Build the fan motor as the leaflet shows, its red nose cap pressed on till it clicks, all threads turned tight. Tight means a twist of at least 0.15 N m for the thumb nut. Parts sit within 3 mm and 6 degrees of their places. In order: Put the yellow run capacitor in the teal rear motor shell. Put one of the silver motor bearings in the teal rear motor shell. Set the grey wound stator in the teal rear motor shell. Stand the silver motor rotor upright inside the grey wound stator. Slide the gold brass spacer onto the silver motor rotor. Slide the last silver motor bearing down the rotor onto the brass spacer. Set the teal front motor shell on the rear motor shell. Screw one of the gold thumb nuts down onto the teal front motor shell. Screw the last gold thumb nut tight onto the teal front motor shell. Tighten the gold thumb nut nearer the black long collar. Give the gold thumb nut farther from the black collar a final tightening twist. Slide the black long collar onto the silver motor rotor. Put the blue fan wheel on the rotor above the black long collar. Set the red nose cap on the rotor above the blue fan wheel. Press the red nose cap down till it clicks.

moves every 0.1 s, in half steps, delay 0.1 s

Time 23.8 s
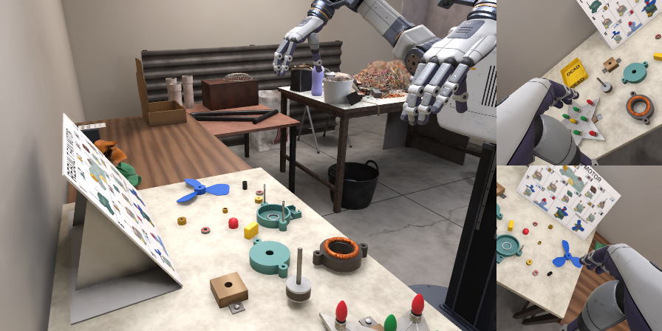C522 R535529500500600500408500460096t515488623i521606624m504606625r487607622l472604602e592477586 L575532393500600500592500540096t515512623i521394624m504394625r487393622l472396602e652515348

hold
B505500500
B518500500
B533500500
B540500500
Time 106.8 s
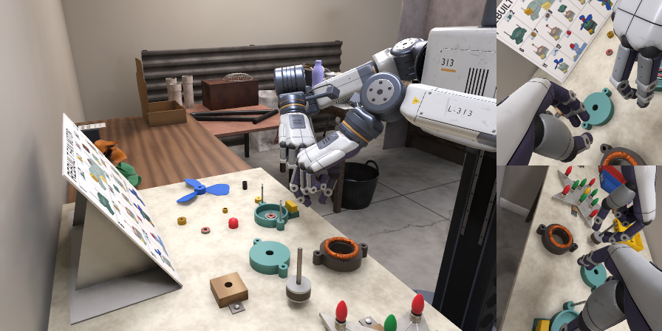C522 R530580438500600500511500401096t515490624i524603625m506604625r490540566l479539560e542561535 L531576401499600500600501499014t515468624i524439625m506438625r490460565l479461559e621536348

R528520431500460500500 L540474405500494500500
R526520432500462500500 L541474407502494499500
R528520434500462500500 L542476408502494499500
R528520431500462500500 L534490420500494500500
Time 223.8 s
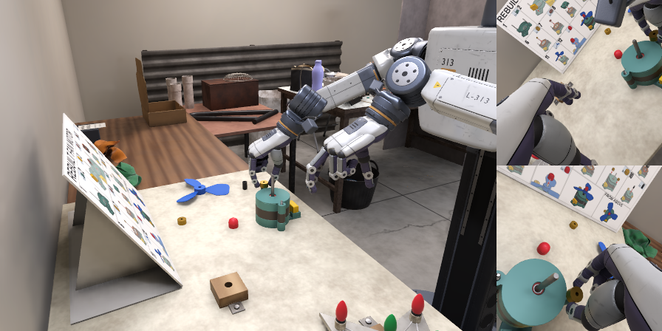C522 R508592456497600500402498482012t513527624i516564626m506544568r490540560l479540555e545565539 L544572410500600500600500507096t515511623i524396625m506396625r490460566l479461560e621537348

R498498501501400502500t502500500i499503499m500500505l500500503
R498498501501398502500r500500502l500500503
R498498501500408500500t501506500i500495500m500500504r500500504l501500503
R498498501500438500500i500496500
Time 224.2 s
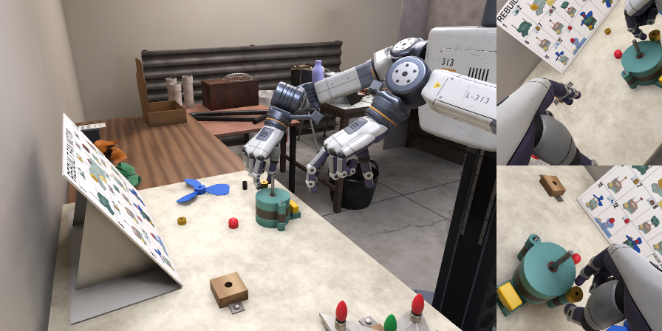C522 R508592456497600501440498420015t514526624i515568625m507543573r490540563l478539558e546560553 L544572410500600500600500507096t515511623i524396625m506396625r490460566l479461560e622537348

R497500500500470500500t501504500i500496500
R499500498500494500500t500504500i500495500
R498500501499512498500t500499500e500496503
R500500500497534500500i500497500
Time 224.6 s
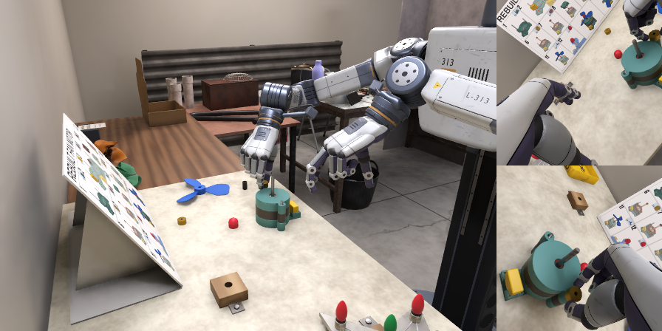C522 R508592456497600500454498411009t515529625i515563626m507543574r490540566l479539560e546557555 L544572410500600500600500507096t515511623i524396625m506396625r490460566l479461560e621537348

R500500500497554500500t501506498i501495498
R500502500499578498500t501512497i502490497m500500497r500500498l500500497
R500500500499594498500t501515496i502486495r500500497
R500500500497602500500m500500497
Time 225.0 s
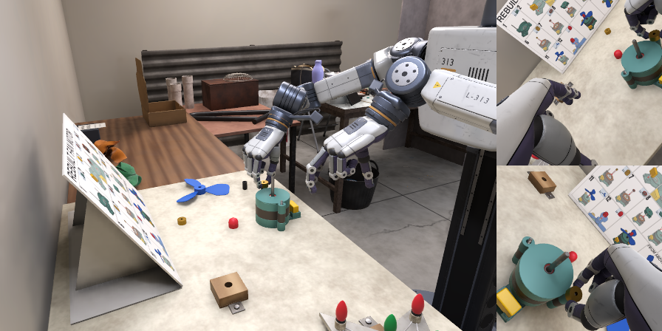C522 R508592456498600500421498439008t515530624i516562625m507543573r491540565l479539558e546560552 L544572410500600500600500507096t515511623i524396625m506396625r490460566l479461560e621537348

R500500500498606501500t502514496m500500497r500500497l501500498
R500500500498606501500m500500497r500500497l501501498e492522404
R500498500498584501500t502509498i502491498m500500499r500500499l500500499
R499498498500528500500t500502500i500498500m500500501r500500501l500500501
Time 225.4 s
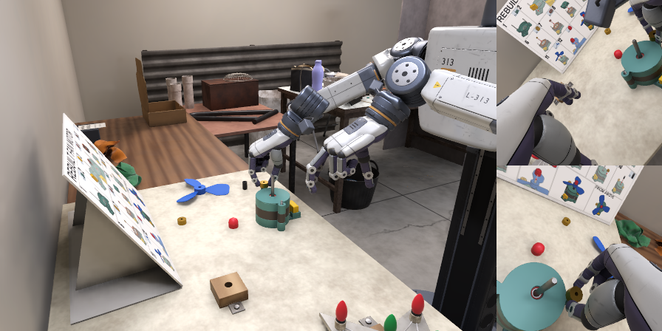C522 R508592456497600499401497510007t514530624i515561625m507544569r491540561l479540555e545566537 L544572410500600500600500507096t515511623i524396625m506396625r490460566l479461560e621537348

R499500498503468500500t500498500i499502500m500500502r500500502
R498500501503422500500t501497500i500503500l500500501
R500502503504400499500e505472591
R501500502504392499500i500502500
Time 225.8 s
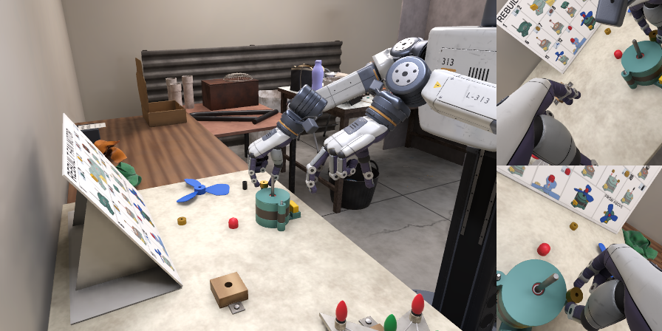C522 R507592456497600500402497480012t514527624i516564625m507544571r491540563l479540556e545565539 L544572410500600500600500507096t515511623i524396625m506396625r490460566l479461560e621537348

R502498499503392500500i499502500m500500501r500500501l500500501
R500498500500396500500i499502500m500500502r500500502l500500502
R498498501500404500500i500502500e497462534
R497498500498440501500m499500502r499500502
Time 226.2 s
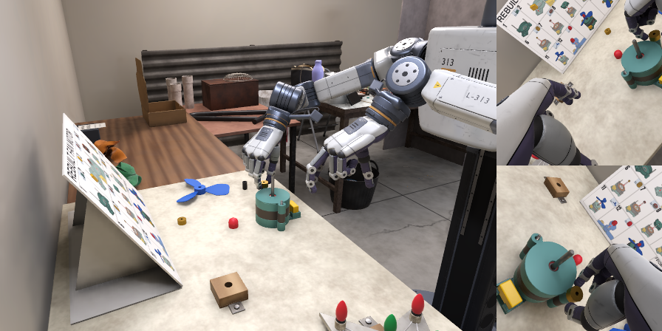C522 R508592456497600501443499418013t514527624i515566625m507544572r491540564l479540558e546558553 L544572410500600500600500507096t515511623i524396625m506396625r490460566l479461560e622537348

Rt501500500l500499501
hold
hold
hold
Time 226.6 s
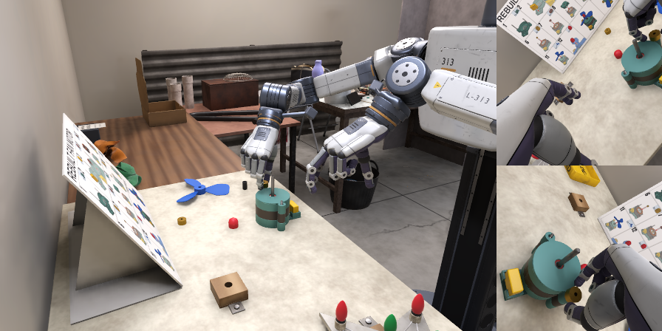C522 R508592456496600499458498409014t515527624i516567625m506544574r490540566l478539559e545555555 L544572410500600500600500507096t515511623i524396625m506396625r490460566l479461560e622537348

hold
R501500502t500505500i500495500
R503500500502502499500
R503500500502506499500i500495500
R502500499500512500500t500501500i500498500
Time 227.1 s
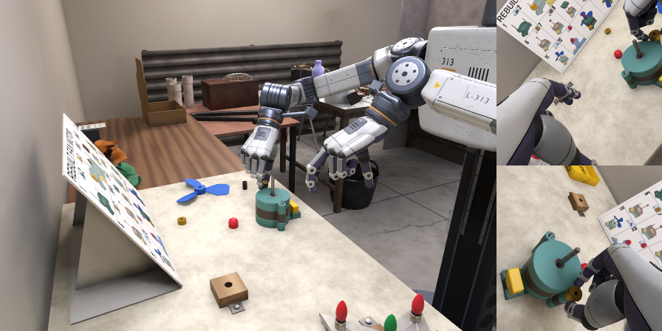C522 R508592456497600500458498409010t515529624i516564626m506544574r490540566l478539559e545555556 L544572410500600500600500507096t515511623i524396625m506396625r490460566l479461560e621537348

R502500499498528501500t501506498i501493498m500500499r500501499
R502500499497548500500t502512497i502488496m500500497r500500497l501501497
R501500502499572498500t502514496i502486495
R500500500499592498500m500500497r500500497
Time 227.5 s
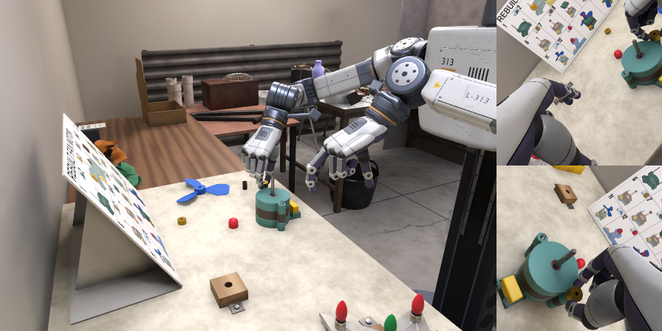C522 R508592456497600499440498420007t514530624i516562625m506544573r490540565l479539558e546557555 L544572410500600500600500507096t515511623i524396625m506396625r490460566l479461560e621537348

R502500499497602500500i502485495m500500497r500500497l501500498e489524438
R502500499497606500500t503513496m500500497l500500498
R500500500497606500500m500500497r500500497l500500498
R502500499498596501500t502510497i501489497
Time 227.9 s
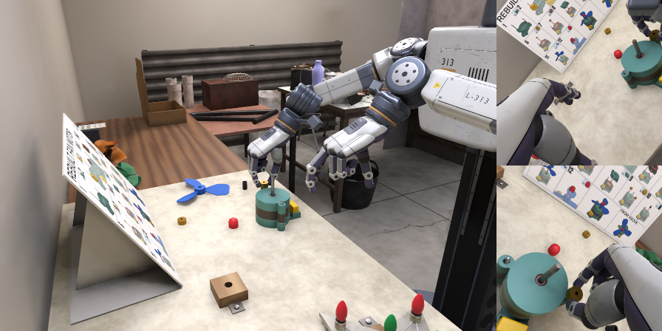C522 R508592456498600499402497478007t514531624i516562625m506544569r490540561l479540555e544562543 L544572410500600500600500507096t515511623i524396625m506396625r490460566l479461560e621537348

R502498499501540502500t500504499i500496499m500500501r500500501l501500500
R502498499503478500500t500499500i500501500l500500501e497488518
R501500502504432499500t501497500i500503500
R501500502504408499500t500497500i500503500l500500501
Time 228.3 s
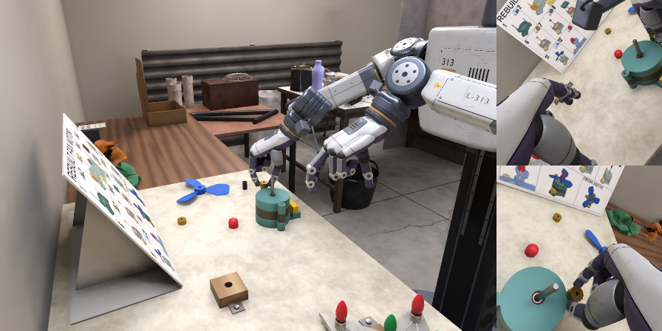C522 R508592456497600499401497510008t514530624i516564626m506544568r490540561l479540555e543564535 L544572410500600500600500507096t515511623i524396625m506396625r490460566l479461560e621537348

R501500502503400500500t500498500
R500500500503398500500
R500500500503396500500m500500502r500500502l500500502e505464561
R498500501500402500500t501505501i500494500m500500505r500501505l501499504
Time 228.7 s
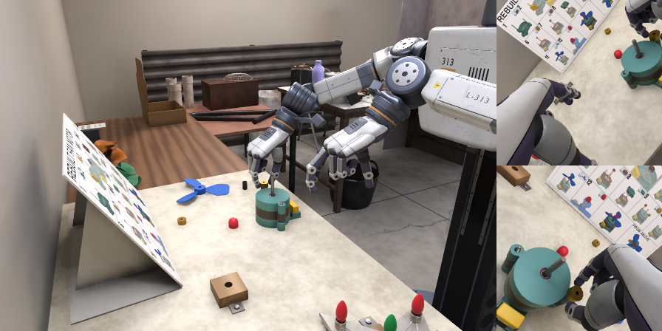C522 R508592456497600501417498444013t514527624i516566626m506544569r490540561l478540555e545559550 L544572410500600500600500507096t515511623i524396625m506396625r490460566l479461560e622537348

R498498501500432500500
R500500497499464498500t501505500i501493500m500500503
R502500496499490498500i501496499
R502500499500508500500t500509497i501491497m500500499r500500499l500500499
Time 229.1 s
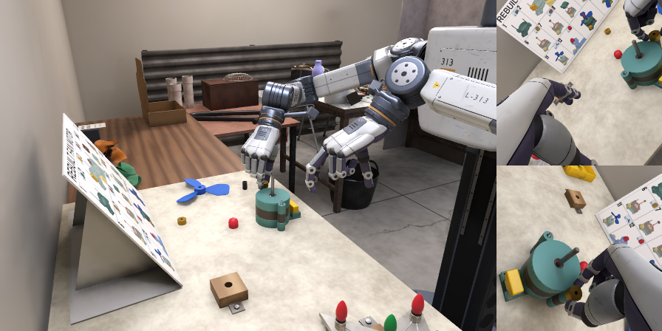C522 R508591456497600500457498410009t515530625i515563626m506544574r490540566l479539559e545554556 L544572410500600500600500507096t515511623i524396625m506396625r490460566l479461560e621537348

R501500502500530500500t501515495i502487495m500500497r500500497l500500498
R503500500497548500500t502517495i503484495l501500497
R502500499497572500500m500500497r500500497
R500500500497592500500i502484495m500500497r500500497l501501497
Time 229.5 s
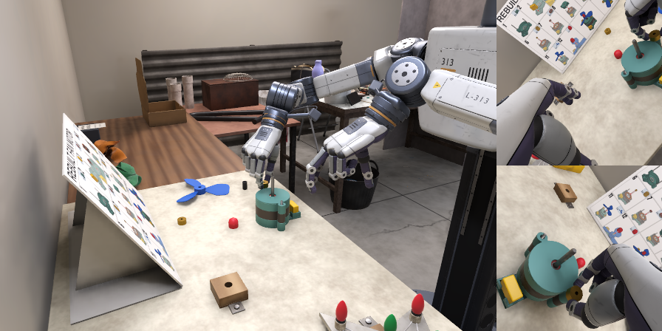C522 R508592456497600499435498424006t513532624i516563626m506544571r490540563l479539557e545557554 L544572410500600500600500507096t515511623i524396625m506396625r490460566l479461560e621537348

R500500500497604500500m500500497r500500497
R499500498497604500500
R499500498497604500500t505515496m500500497r500500497l500500498e488522407
R500500500500594500500t504512497i502488497m500500498r500500498
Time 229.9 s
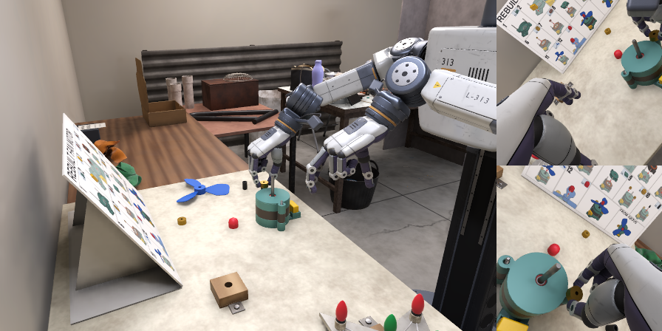C522 R508592456497600499402497479007t513531624i515562626m506544568r490540561l479540555e544562543 L544572410500600500600500507096t515511623i524396625m506396625r490460566l479461560e621537348

R500500500501540502500t501504499i500496499m500500501r500501500l501500500
R502500499503480500500t499499500i500501500r500500502l500500501
R501500502503434500500t500497500i500503500
R500500503503410500500t500495500i500505500l500500501e505474583
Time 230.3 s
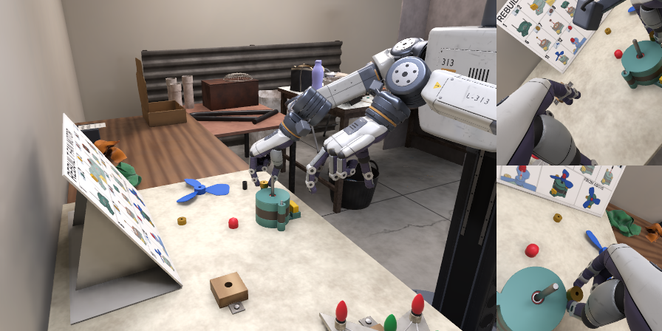C522 R508592456497600500400497509009t513530625i515564626m506544568r491541560l479540554e543563535 L544572410500600500600500507096t515511623i524396625m506396625r490460566l479461560e621537348

R498500501503400500500t501495499i500504499m500500502r500500502l500500502
R500500500503398500500t502498500i500502499m500499503r499500503l501499502
R500500500503398500500m500499504r499501503l500499503
R498498501502404499500t501505500i500495500m500500504r500500504l500500504
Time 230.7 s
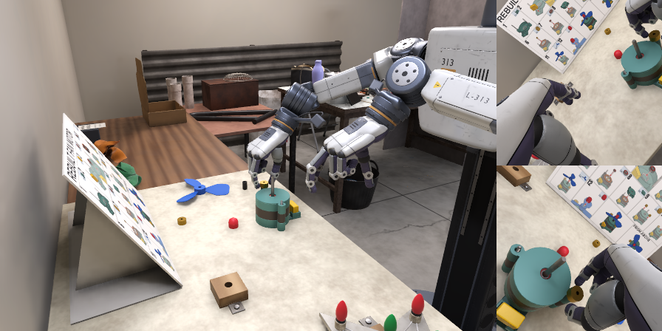C522 R508592456497600500418498443015t514525624i515568625m506544570r490540562l479539556e545558551 L544572410500600500600500507096t515511623i524396625m506396625r490460566l479461560e622537348

R497496500500430500500t501506500i500496500
R500498497498462501500t500506500i500495500
R500500500498490501500t500504500i500495500
R500500500499510498500t500499500i500497500
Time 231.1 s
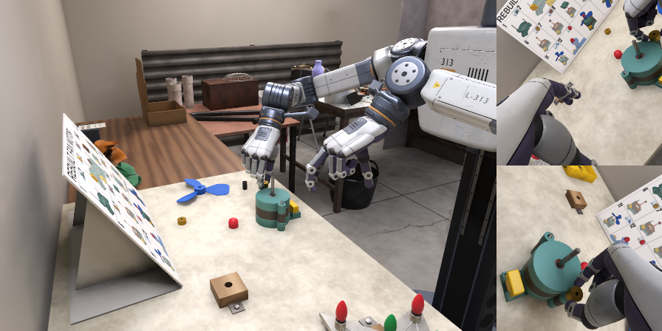C522 R508592456497600500456498410009t515530625i515565625m507544574r490540566l479539560e545554556 L544572410500600500600500507096t515511623i524396625m506396625r490460566l479461560e621537348

R500500500499530498500t501506498i501495498r500500499l500500499
R500500500499548498500t501512496i502490496m500500497r500500497l500500497
R500502500499572498500t501516495i502486495l501500497
R500500500498592501500t502514496i502487496m500500497r500500497e493520458
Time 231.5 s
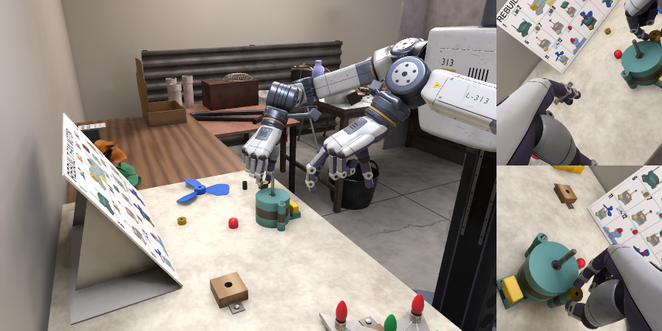C522 R508592456497600499440498420007t515531624i516563625m507544574r490540565l479539559e545556555 L544572410500600500600500507096t515511623i524396625m506396625r490460566l479461560e621537348

R500500500498602501500m500500497r500500497l501501498
R500500500497604500500m500500497l500500498
R500500500497606500500m500500497r500500497l500500498e490524408
R500498500497594500500t502510497i501490497
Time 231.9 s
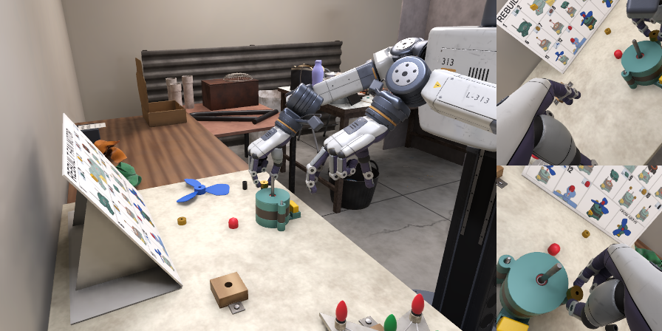C522 R508592456497600499402497479007t514532624i516563625m507544569r491540561l479540555e544561543 L544572410500600500600500507096t515511623i524396625m506396625r490460566l479461560e621537348

R500498500500540500500t500503499i500497499m500500501r500500501l500501500
R500500500503476500500t500499500i500501500l500500501
R500500503503432500500t501497500i500503500
R500500503503410500500e504472581
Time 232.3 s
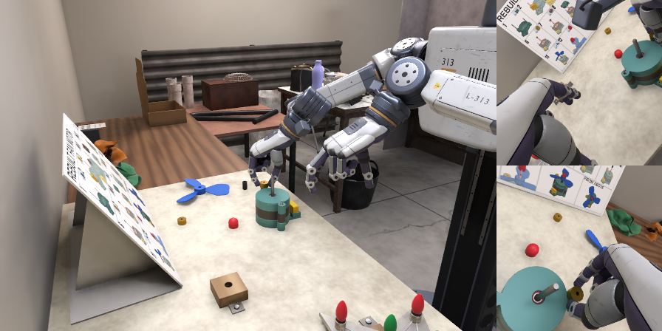C522 R508592456497600500400497509008t514531624i516564625m507544569r491540561l479540555e543563535 L544572409500600500600500507096t515511623i524396625m506396625r490460566l479461560e621537348

R500500500503400500500
R502500499503398500500t500498500m500500502r500500501l500500501
R500500500503400500500r500500502l500500502
R498498501500404500500t501505500i500497500m499500505r499500504l500499504
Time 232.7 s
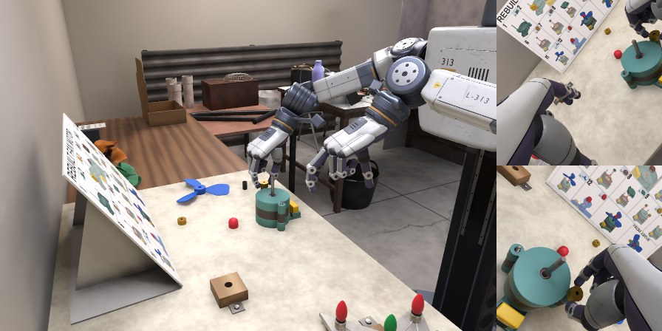C522 R508592456497600501423498436012t514528624i516566625m507544570r491540562l479540556e545556553 L544572410500600500600500507096t515511623i524396625m506396625r490460566l479461560e622537348

R498498501499430498500t501504500
R502498499499462498500t501504500i500496500m500500502
R500500497500488500500t500501500i500498500
R500500497498506501500t500506498i501493498m500500498r500501499l501501499
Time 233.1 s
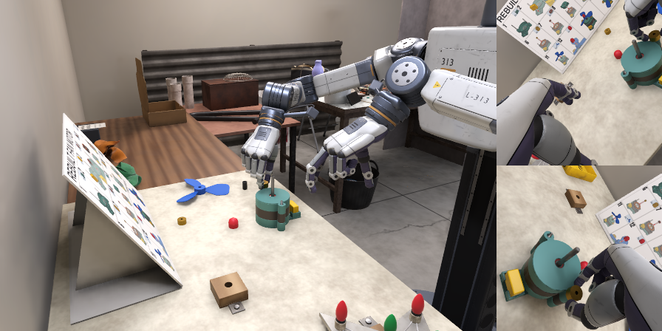C522 R508592456497600500456499410009t515530624i516565625m506544574r490540566l478539559e545554556 L544572410500600500600500507096t515511623i524396625m506396625r490460566l479461560e621537348

R500500500497528500500t501512496i502489496m500500497r500500497l501500497
R500500500497546500500t501515495i501488496m500500497l501500497
R500500500499570498500t501509498i501493498m500500497r500500497l501500497
R500500500499592498500t501507499i500495499m500500497r500500497l501501497e492518460
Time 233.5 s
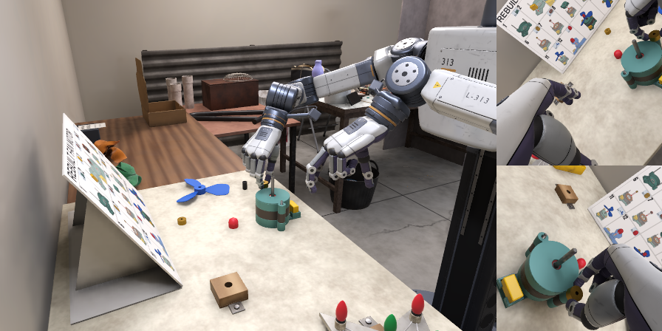C522 R508592456497600499441498419007t514531624i516563625m506544571r490540563l479539557e545555555 L544572410500600500600500507096t515511623i524396625m506396625r490460566l479461560e621537348

R500500500497602500500t502507498i501494498m500500497
R499500498497604500500t502509498i501492498m500500497r500500497l500500498
R499500498497604500500t502510497i501490497m500500497l500500498
R500500500498598501500t502509498i501492498e493518409
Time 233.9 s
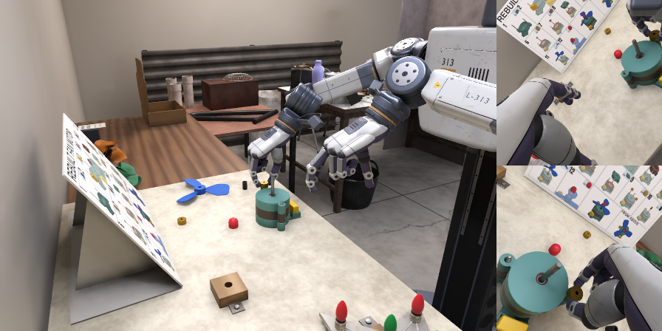C522 R508592456498600499403497477007t514531624i516563625m506544568r490540560l479540554e543560544 L544572410500600500600500507096t515511623i524396625m506396625r490460566l479461560e621537348

R500500500501546502500t501504499i500497499m500500501r500500501l501500500
R500498500503482500500t500499500i500501500l500500501
R500500503504432499500t501498500i500503500
R500500503504406499500
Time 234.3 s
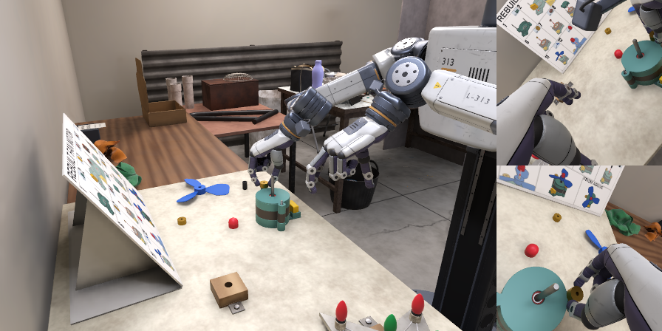C522 R508592456497600500401497510009t513530624i516564625m507544567r490540560l479540553e542562535 L544572409500600500600500507096t515511623i524396625m506396625r490460566l479461560e621537348

R500500500503394500500
R502500499502392499500i500499500e510466576
R500500500502396499500
R498500501500402500500t500498500m500500501r500500501l501500501e501462541
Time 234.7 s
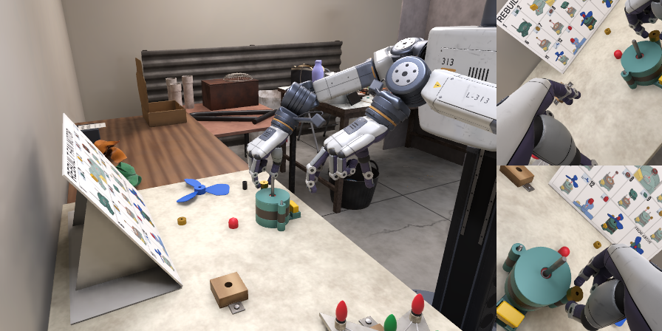C522 R508592456497600501419498441011t514529624i516566625m506544568r490540560l478540554e544556551 L544572410500600500600500507096t515511623i524396625m506396625r490460566l479461560e622537348

R498498501498428501500i499500500m500500502r500500502l501500502
R498498501498468501500m500500502
Ri500501500m500500502r500500502l500500502
Ri500501500m500499503r500500502
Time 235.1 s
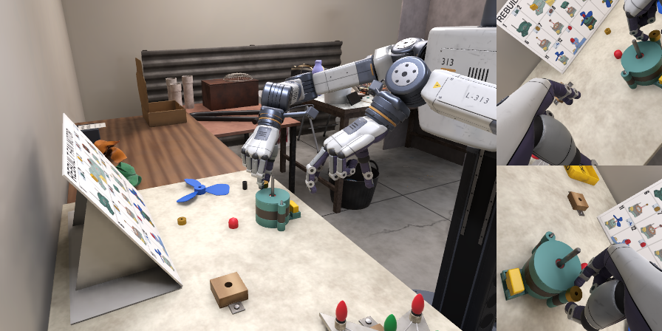C522 R508591456496600500458498409012t514527624i515565625m507544569r490540562l479540556e544551557 L544572410500600500600500507096t515511623i524396625m506396625r490460566l479461560e621537348

Rt501501500m500500505r500501504l500499504
R499502498t501504500i500497500
hold
R500500497500504500500t501504500i500497500
